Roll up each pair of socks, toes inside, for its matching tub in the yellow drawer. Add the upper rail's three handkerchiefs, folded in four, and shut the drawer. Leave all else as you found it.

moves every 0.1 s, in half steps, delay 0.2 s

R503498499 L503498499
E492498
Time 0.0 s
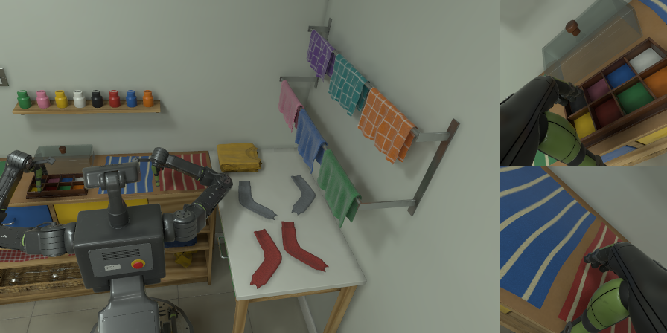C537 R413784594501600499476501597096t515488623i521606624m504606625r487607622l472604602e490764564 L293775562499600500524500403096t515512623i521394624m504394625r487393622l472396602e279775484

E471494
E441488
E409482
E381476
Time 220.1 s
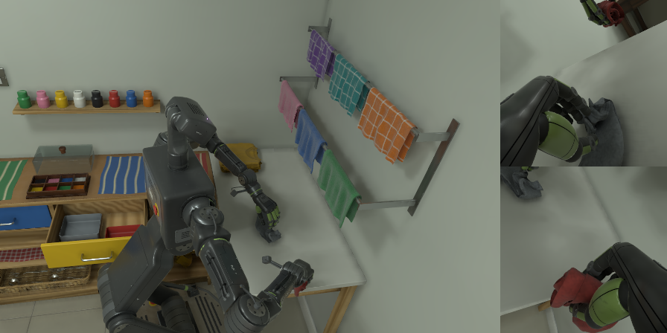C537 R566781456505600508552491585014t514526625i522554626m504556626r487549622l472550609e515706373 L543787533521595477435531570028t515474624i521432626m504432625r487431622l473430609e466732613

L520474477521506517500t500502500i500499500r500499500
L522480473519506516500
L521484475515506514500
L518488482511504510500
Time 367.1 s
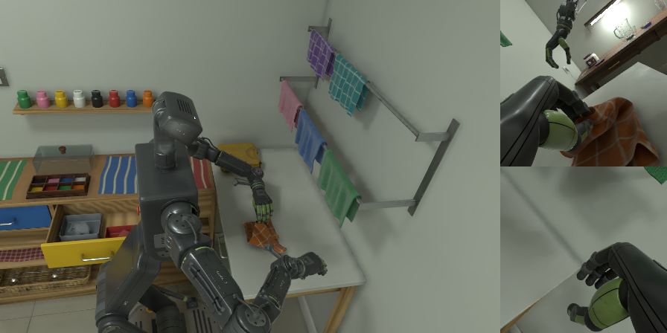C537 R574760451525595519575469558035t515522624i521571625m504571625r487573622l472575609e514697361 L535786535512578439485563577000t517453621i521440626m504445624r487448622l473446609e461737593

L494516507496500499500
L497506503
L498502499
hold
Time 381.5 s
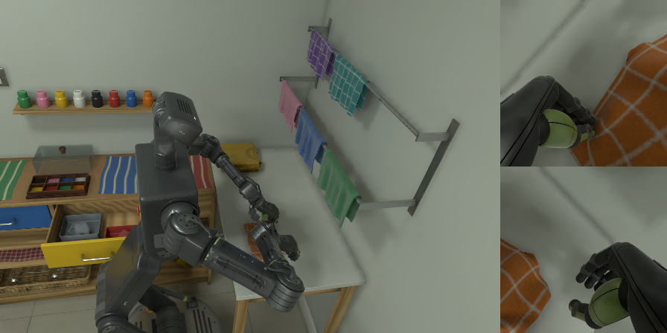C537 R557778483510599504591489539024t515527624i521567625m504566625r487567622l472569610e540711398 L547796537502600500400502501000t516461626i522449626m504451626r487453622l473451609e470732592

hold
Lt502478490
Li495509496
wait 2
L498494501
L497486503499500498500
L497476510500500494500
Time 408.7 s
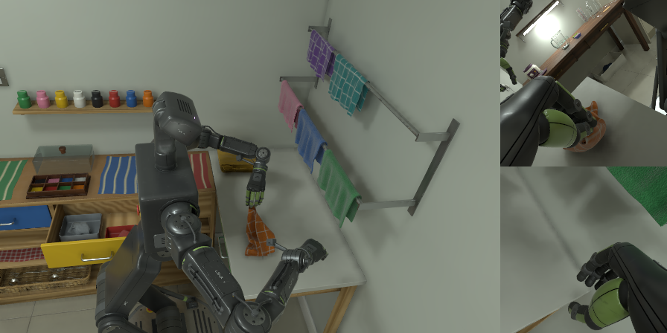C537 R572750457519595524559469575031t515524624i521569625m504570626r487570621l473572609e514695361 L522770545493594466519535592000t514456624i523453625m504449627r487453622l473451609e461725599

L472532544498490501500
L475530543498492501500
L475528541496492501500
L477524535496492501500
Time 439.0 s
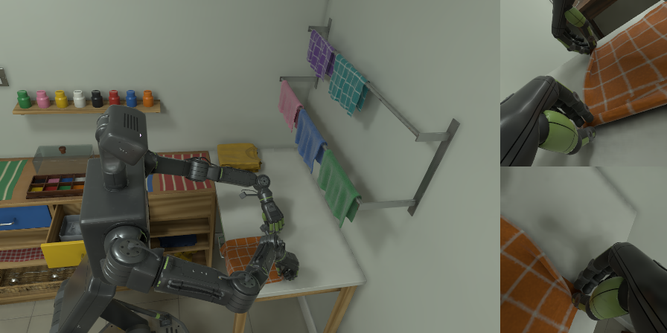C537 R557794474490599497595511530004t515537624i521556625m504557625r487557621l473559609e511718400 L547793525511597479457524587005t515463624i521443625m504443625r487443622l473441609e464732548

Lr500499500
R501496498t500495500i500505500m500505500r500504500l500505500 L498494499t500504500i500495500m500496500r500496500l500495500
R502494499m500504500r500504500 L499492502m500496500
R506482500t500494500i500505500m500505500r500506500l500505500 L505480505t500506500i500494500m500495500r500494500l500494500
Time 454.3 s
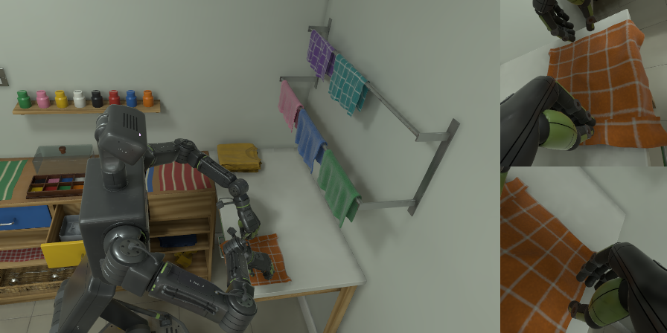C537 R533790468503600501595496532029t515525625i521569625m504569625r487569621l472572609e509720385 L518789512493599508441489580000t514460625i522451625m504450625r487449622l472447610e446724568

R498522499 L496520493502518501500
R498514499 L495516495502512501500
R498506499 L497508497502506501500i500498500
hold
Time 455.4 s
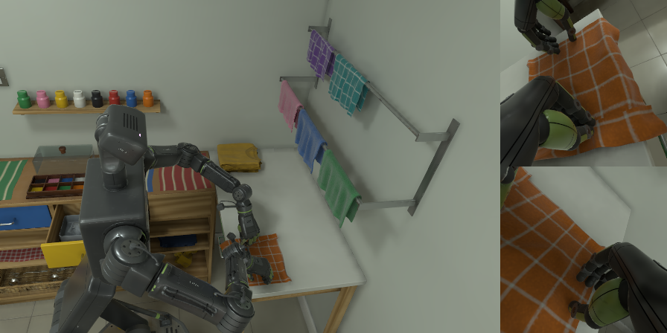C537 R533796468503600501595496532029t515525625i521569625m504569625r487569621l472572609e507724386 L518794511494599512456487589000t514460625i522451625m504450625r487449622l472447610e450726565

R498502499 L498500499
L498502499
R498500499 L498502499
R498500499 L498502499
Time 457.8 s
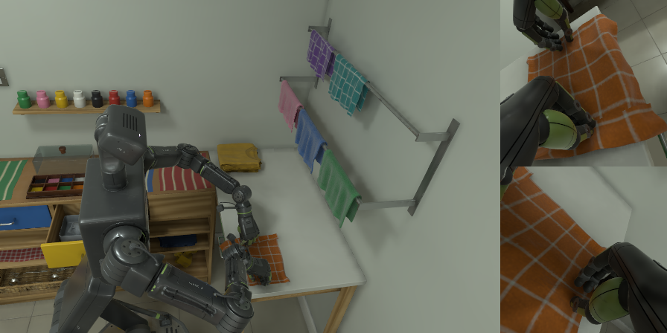C537 R533797468503600501595497532012t515533625i521559626m504559625r487558622l472561609e507724386 L518796511495599512456487589000t513459624i521453624m504454625r487453622l472451610e450727564

R498498499t499505500i500494500m500495500r500495500l501494500
Rt499505500i500493499m500495500r500495500l501494500
R498500499t500506500i500493499m500495500r500494500l501495500
Rt500507499m500494499
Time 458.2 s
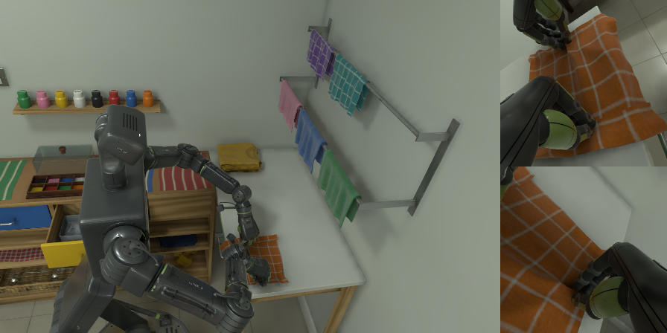C537 R533797468503600501595496532000t515538625i521553626m504553626r487552622l472553610e507724386 L518796511495599512456487589000t513459624i521453624m504454625r487453622l472451610e450727564

Rt500506499i499497499m500499499
Rt501513496i499493497m501497498
R498500499t502521492i498488495m501495497
Rt503526489i498485494m501493497
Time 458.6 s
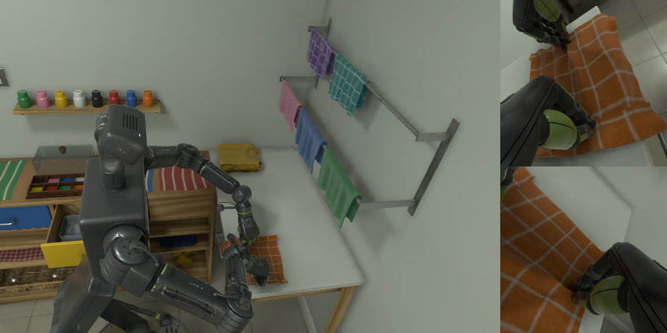C537 R533797468503600501595496532000t515539626i521551626m504550626r487547622l473549610e507725386 L518796511495599512456487589000t513459624i521453624m504453625r487453622l472451610e450727564

hold
hold
hold
hold
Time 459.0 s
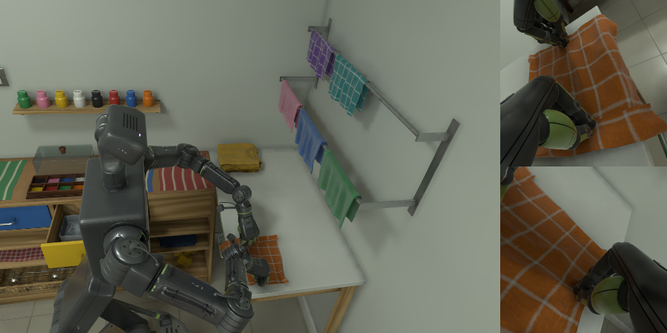C537 R533797468503600501595496532000t512543624i519548625m504549625r487547622l473549609e507725386 L518796511494599512456487589000t513459624i521453624m504454625r487453622l472451610e450727564

hold
hold
L497500503
L496500507
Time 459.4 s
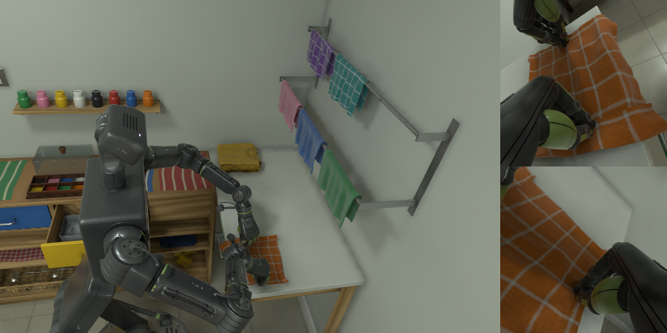C537 R532797468503600501595496532000t512543624i518548625m504549625r487547622l473549609e507725386 L518796511495599512456487589000t513459624i521453624m504454625r487453622l472451610e450727564

L495500511
L494500515t503483494
L494498517
L494498517
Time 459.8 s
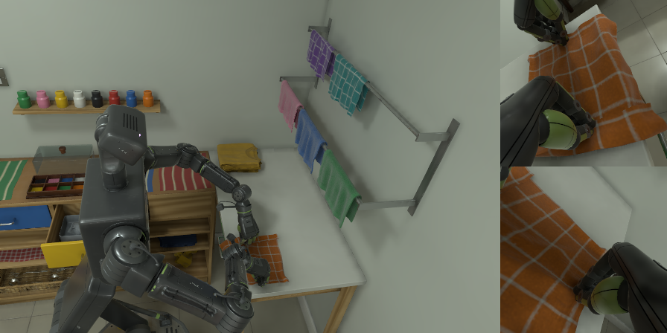C537 R533797468503600501595496532000t512543624i518548625m504549625r487547622l473549610e507725386 L518796513494599512456487589000t513459624i521453624m504453625r487453622l472451610e449727565

L494498517
L494498517
L494498515
L494496515
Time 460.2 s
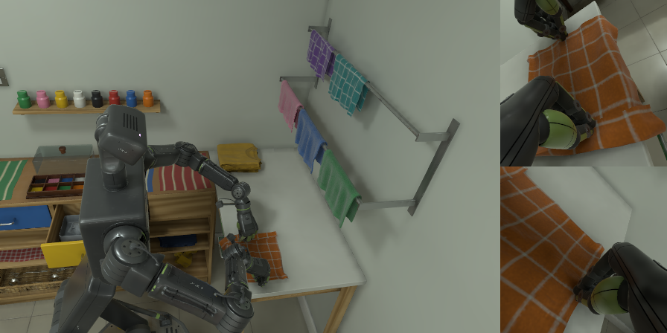C537 R533797468503600501595496532000t512543624i518548625m504549625r487547622l473549610e507725386 L517796517494599512456487589000t513459625i521453624m504453625r487453622l472451610e447727567

L494498515
L494498515
R499498498 L494498515
L494500515
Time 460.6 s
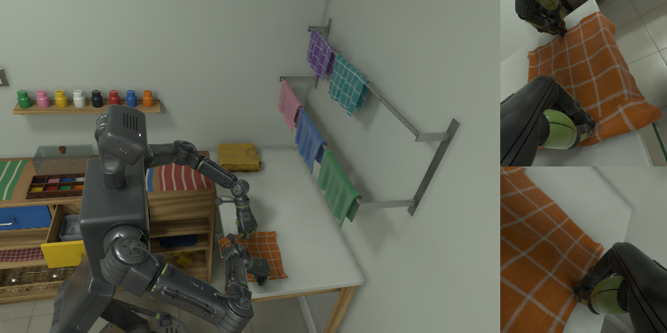C537 R533797468503600501595496532000t512543624i518548625m504549625r487547622l473549609e507725386 L516796520494599512456487589000t513458624i521453624m504453625r487453622l472451610e445726568

L494500515
L494498517
L494498517
L494498515
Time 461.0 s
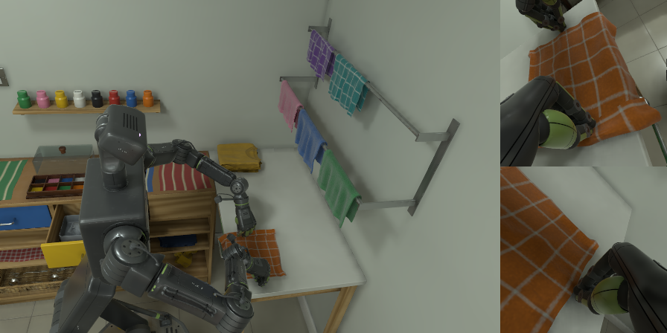C537 R533797468503600501595496532000t511543624i518548625m504549625r487547622l473549610e507725386 L515796524494599512456487589000t513458624i521453624m504453625r487453622l472451610e443726569

L494498515
L496498515
Rt503503499i503501500m499501499r500504500l500504500 L496498515
Rt503501500i503503501m499502500 L495500513
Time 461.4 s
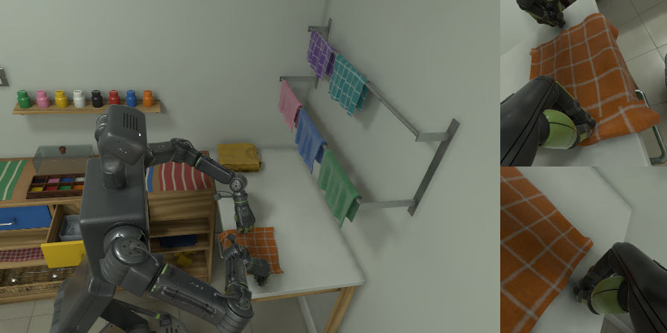C537 R533797468503600501595496532000t511543624i518548625m504549625r487547622l473549610e507725386 L514796527494599512456487589000t513458624i521453624m504453625r487453622l472451610e442725571

Rt502500499 L496500509
Rt502501499 L496500507
hold
Rt502503499i501502500m500499500
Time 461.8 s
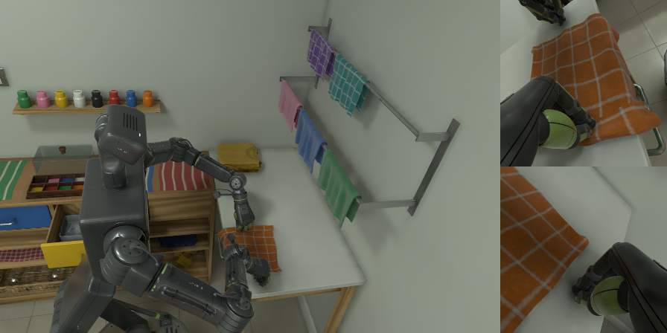C537 R533797468503600501595496532000t512541624i521549625m503551625r487551622l473553609e507725386 L513796530494599512456487589000t513458624i521453624m504453625r487453622l472451610e440725571

Rt502504499
hold
Rt502503499
Rm501499499
hold
hold
Rt502504499m500499500
hold
Rt501504499
Rt501503499
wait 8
Ri501503501
hold
hold
hold
Ri500502500
hold
hold
hold
hold
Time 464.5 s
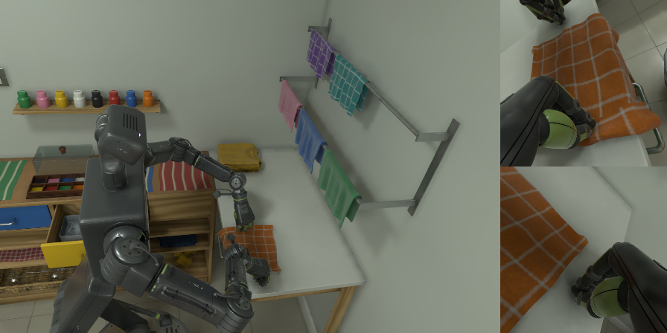C537 R533797468503600501595496532000t512541624i522548625m504551626r487551622l473553610e507725386 L513796531494599512456487589000t513458624i521453624m504453625r487453622l472451610e440725571

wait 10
R498490499i501504501
R498484501t501499500i502508502m500501500r500502500l500502500
R495480505t501493500i502509501m500507500r500507500l499507500
R491480510i502510501m500506500l500505500
R487484517500502500500t500488500i500515501m500511500r500511500l500507500
R484490521500506500500t501494500i499508500m500506500r500505500l500506500
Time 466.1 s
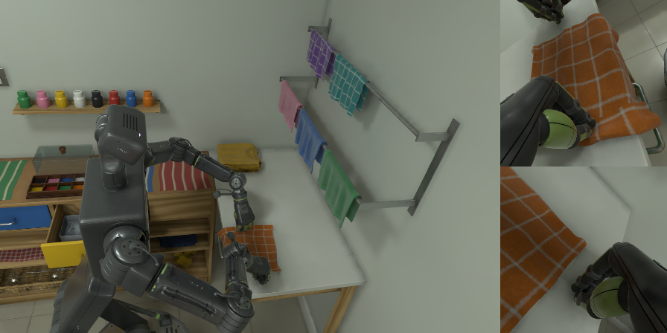C537 R532795469503600501595496532000t513539624i523553626m504553625r487553622l473555609e507724386 L513796531494599512456487589000t513458624i521453624m504453625r487453622l472451610e440725571

R481496526500510500500t501491500i499509499m500510500r500509500l500507500
R480496530500512500500t501496500i499504499m500505500r500505500l500507500
R477498531500512500500t500493501i499507500m500507500r500508500l500509500
R478500529500510500500i499505500m500505500l500508500e499508543
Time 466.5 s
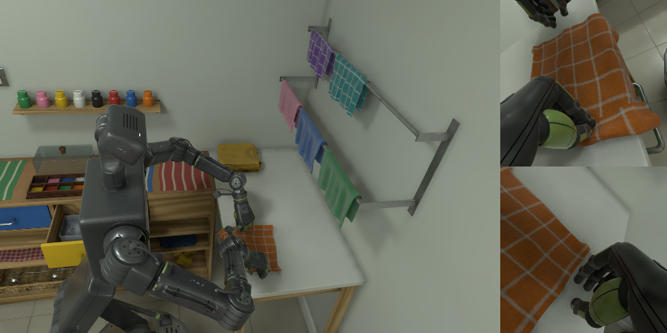C537 R529793473503600501596497528020t514529624i523565626m504563625r487563622l472564610e508725391 L513796531494599512456487589000t513458624i521453625m504453625r487453622l472451610e440725571

R483506527t500496500
R488512522t501499500i499501500
R491514512
R494510507
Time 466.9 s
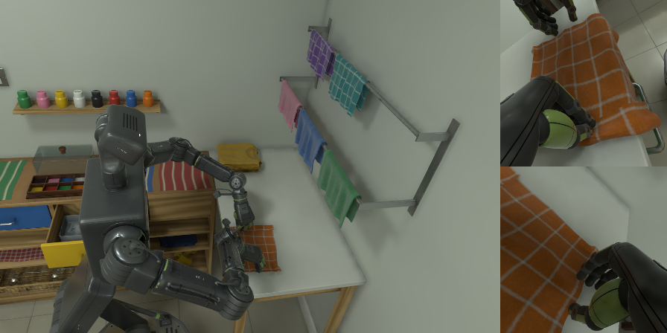C537 R525793480503600501598497521034t514522624i522572626m504570625r487571622l472573610e507727400 L513796531494599512456487589000t513458624i522453625m504453625r487453622l472451610e440725571

R498506501
hold
hold
hold
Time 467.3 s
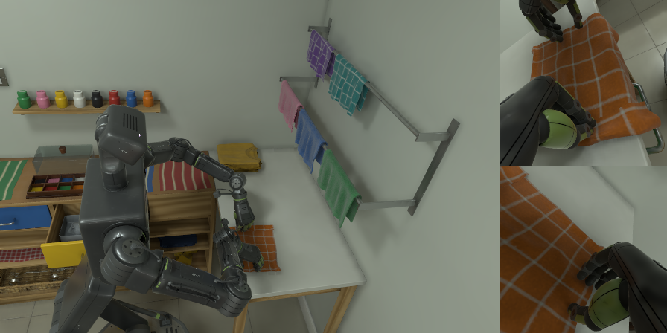C537 R524796483503600500598497521034t515522624i521572626m504571625r487571622l472574610e506729402 L513796531494599512456487589000t513458624i522453625m504453625r487453622l472451610e440725571

R499500498
R499502498
R499502498
R499502498
R499504498
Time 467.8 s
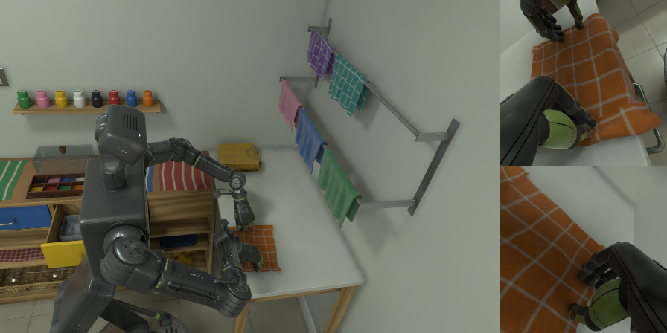C537 R524796483503600501598497521034t515522624i521572626m504571625r487571622l472574610e506729402 L513796531494599512456487589000t513458624i522453625m504453625r487453622l472451610e440725571

R499504498
R499504498
hold
Rt501500500
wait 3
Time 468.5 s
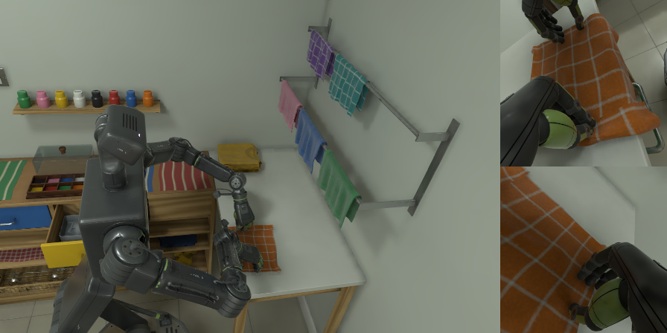C537 R524797483503600501598497521034t514522624i521572626m504571625r487571622l472574610e506730402 L513796531494599512456487589000t513458624i522453625m504453625r487453622l472451610e440725571

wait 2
Rt502500501 L498498499
L497498503
L497498510
Rt502500500 L496498514
L496498514
L496498514
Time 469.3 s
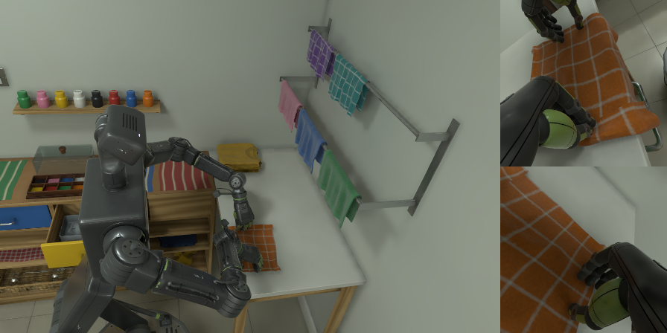C537 R524797483503600501598497522034t514522625i521572626m504571625r487571622l472574610e506730402 L513796532494599512456487589000t513458624i522452625m504453625r487453622l472451610e440725572

R499502498 L498498516
L498498514
R499502498501502498500 L496498514
L496498514
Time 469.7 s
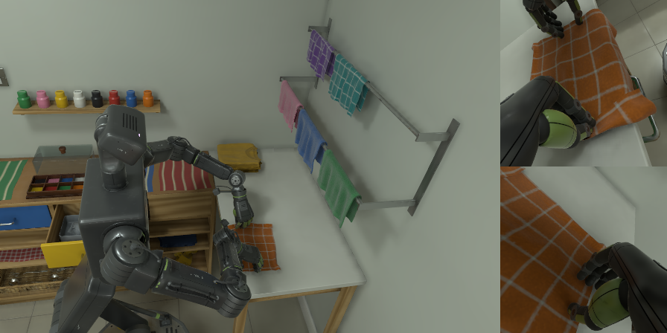C537 R524797483503600501598497521034t515523624i521572626m504571625r487571622l472574610e506730402 L512796535494599512456487589000t514457624i522452625m504453626r487453622l472451610e438724572

Rt502500500 L496498515
L496498515
L496500515
L496500514
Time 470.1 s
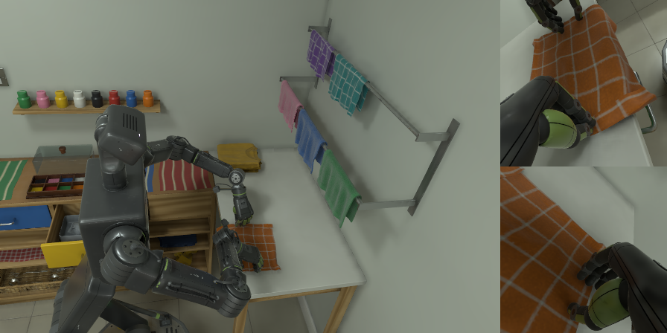C537 R524797483503600501598497521034t515523624i521572626m504571625r487571622l472574610e506730403 L512796539494599512456487589000t514457624i522452625m504453626r487453622l472451610e437724573

Rt501499500 L496500514
Rt500499500 L496498514
R501504496t499499500 L497498512
Rt498499500 L498498508
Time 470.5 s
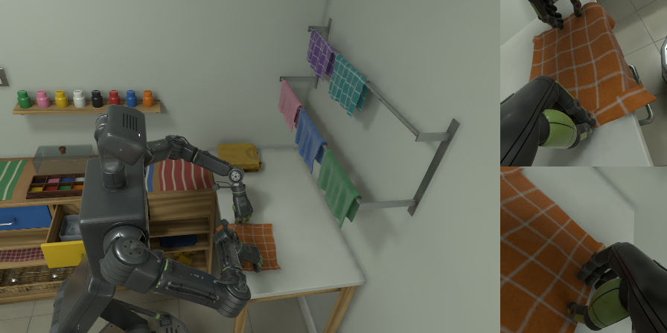C537 R524797483503600501598497521033t517523624i521572626m504571625r487571622l472574610e506730403 L511796542494599512456487589000t514457624i522452625m504453626r487453622l472451610e436724574

R499504496
hold
hold
Rt498499501 Lt501500500i499498500m500497500r500496500l500498500
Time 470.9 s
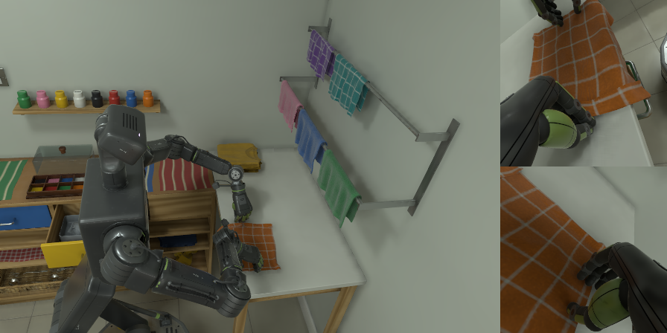C537 R524797483503600501598497521034t516523624i521572626m504571625r487571622l472574610e506730403 L511796544494599512456487589000t514457624i522452625m504453625r487453622l472451610e436724574

Li500497501m500496500l500496500
Rt497499501 Lt502493498i500502499m500502499r500501500l500500499
Rt497498500 Lt503486496i499507498m500506499l500502500
R500504494 Lt503483494i499508497m500507498
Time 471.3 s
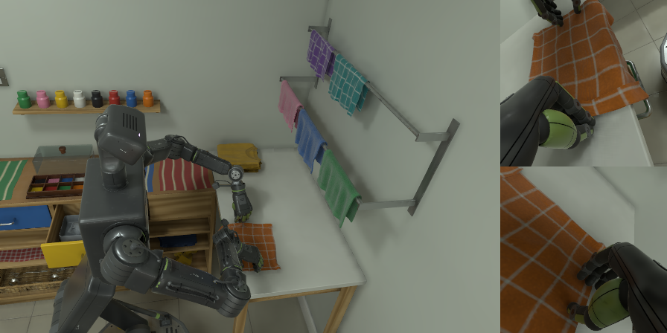C537 R524797483503600501598497521034t516523625i521572626m504571625r487571622l472574610e506730403 L511796544494599512456487589000t514459625i521451625m504451625r487450622l473449609e436724574

L498498499t503484494
hold
R499502496
Lt501501500i499499500m501497499r500496500l500496500
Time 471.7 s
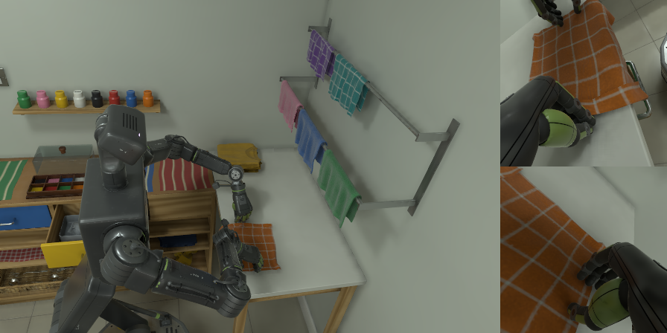C537 R524797483503600501598497521034t515522624i521572626m504571625r487571622l472574610e506730403 L511796544494599512456487589000t514456624i522450625m503453626r487453622l473451609e436724574

R499504496 Lm501496500
hold
Lt501493498i500504499m500505500r500503500l500503500
L501498498t502488495i499508497m500507498
Lt503484494i499510496m501508497
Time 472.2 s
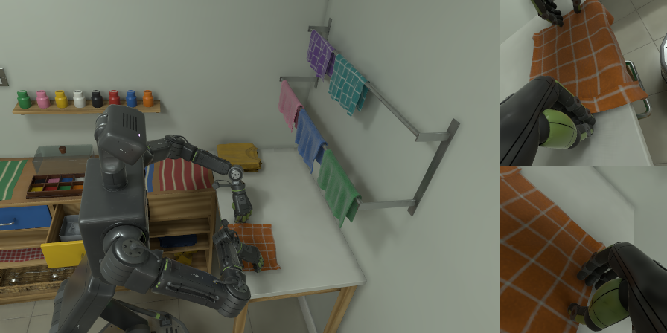C537 R524797483503600501598496521034t515522624i521572626m504571625r487571622l472574610e506730403 L511796545494599512456487589000t514458624i521449626m504449626r487449622l473447609e436724574

Lm501506497
hold
Lt501498499i499500499m500498499r500496500l500497500
Lt501501500i499499500l500496500
Lt501500500
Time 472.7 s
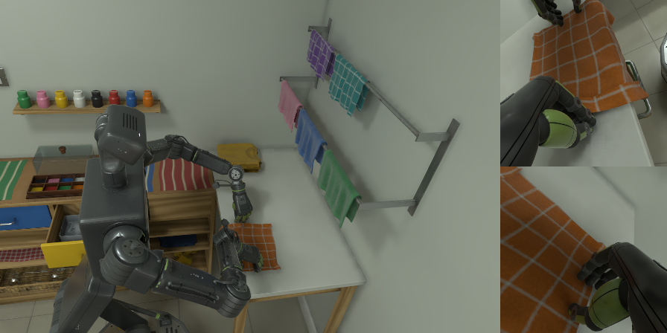C537 R524797483503600501598497521034t515522624i521572626m504571625r487571622l472574610e506730403 L511796545494599512456487589000t514456624i522451625m503452626r487453622l473451609e436724574

Lt501494498i499505499m500505499r500503500l499502500
Lt502489496i499508497m500507498
R499500496 L499494498t502489496m501506498r500503500
R499490496 L499484496t502494498i499503499m501501499r500497500l500498500
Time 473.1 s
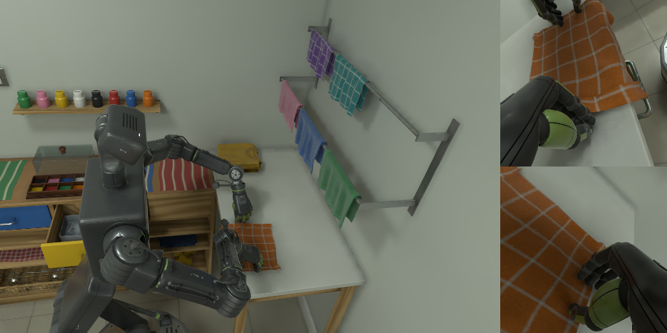C537 R524797483503600501598497521034t515522624i521572626m504571625r487571622l472574610e506730403 L511796545494599512456487589000t514457624i522449626m503450625r487450622l473448609e436724574

R499478496 L500474494t502505500i499494500m500492500r500490500l499489501
R497462497501496498500t501500500 L500466492t501511501i500490500m499488500l499487501
R493458496500492500500t501501500 L504466486500502500500t501510501m500492500r500492500l500492500
R487460495500484500500 L507470481498504499500t501510501i500491500m501491500r500491500l501493499
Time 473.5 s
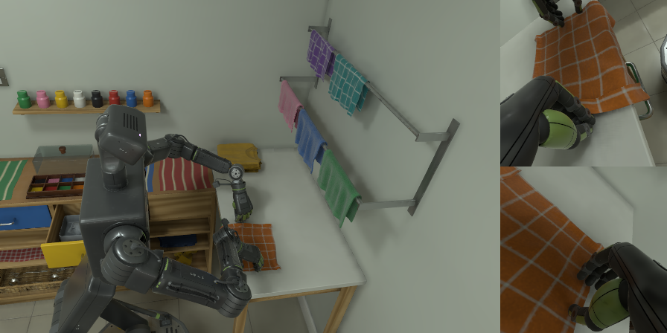C537 R524795483503600501598496521035t513521624i521572626m504571625r487571622l472574610e506729402 L511793544494599512456487589000t514457624i521448626m503450625r487449622l472447610e435723575

R484466492500476500500t501501500e512470478 L508478477496506499500t500507500i499493500m501492500r500491500l501494499
R482476491500470500500 L510484478496506499500t500505500l500494499
R482482491500470500500 L509488482496508499500t500504500i500496500m500496500r500496500l500495500
R480486491498470499500 L506492483496508499500l500497500
